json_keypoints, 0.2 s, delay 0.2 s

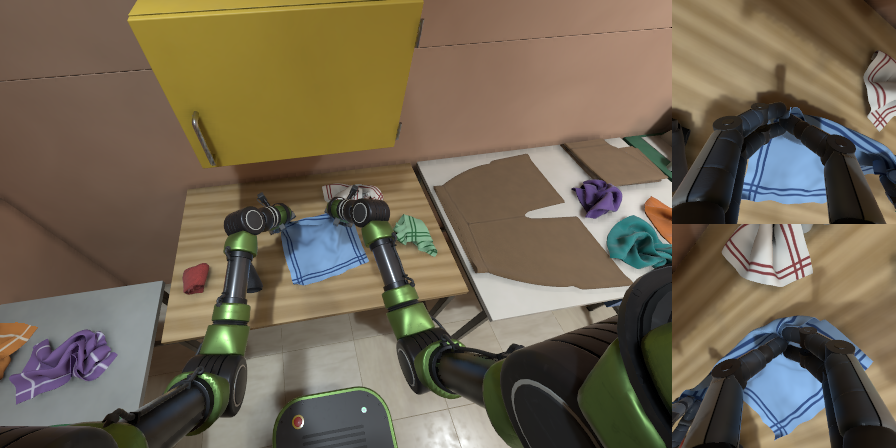R 660 -107 896, 44 -2 -90, -49 -85 -22, 0, tips 0 -5 143, 12 6 145, -12 5 144. L 667 79 891, 44 -2 -90, 36 -91 19, 0, tips 0 4 142, 12 -6 145, -12 -3 144. Base. Head -9 54. Camera 106 -11 1654, 57 -9 -82, -15 -99 0
{"right": {"points": [607.0, -104.8, 1003.4, 664.6, -98.9, 897.8, 654.8, -115.8, 893.4], "thumb": [0.0, -5.2, 142.6], "index": [11.5, 6.3, 145.1], "middle": [-11.5, 5.1, 144.5]}, "left": {"points": [614.8, 81.3, 999.0, 670.7, 70.0, 893.0, 663.6, 88.3, 889.2], "thumb": [0.0, 3.7, 141.7], "index": [11.5, -6.2, 145.1], "middle": [-11.5, -3.3, 143.9]}, "base": [0.0, 0.0, 0.000], "head": [-0.152, 0.951]}

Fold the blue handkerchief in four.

{"right": {"points": [633.4, -106.0, 983.5, 694.2, -99.7, 879.8, 684.6, -116.6, 875.0], "thumb": [0.0, 3.8, 138.2], "index": [11.5, -2.1, 141.8], "middle": [-11.5, -2.1, 141.3]}, "left": {"points": [640.7, 80.4, 979.4, 699.1, 68.2, 874.8, 692.5, 86.6, 870.8], "thumb": [0.0, -4.1, 137.8], "index": [11.5, 2.3, 141.4], "middle": [-11.5, 1.3, 141.3]}, "base": [0.1, 0.0, -0.001], "head": [-0.152, 0.949]}
